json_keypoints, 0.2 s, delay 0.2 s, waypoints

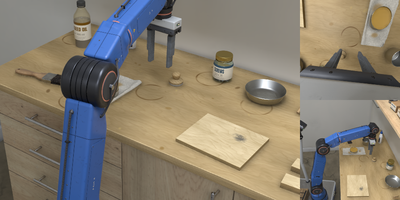R 848 136 100, -2 0 -100, -15 99 0, 66. Camera -310 -912 895, 62 59 -52, 69 -72 2
{"arm": {"points": [850.2, 135.9, 219.7, 854.3, 93.6, 99.6, 841.8, 178.2, 99.8]}}

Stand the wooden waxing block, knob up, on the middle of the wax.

{"arm": {"points": [903.6, 107.2, 209.5, 908.3, 64.3, 89.6, 896.2, 149.0, 89.4]}}
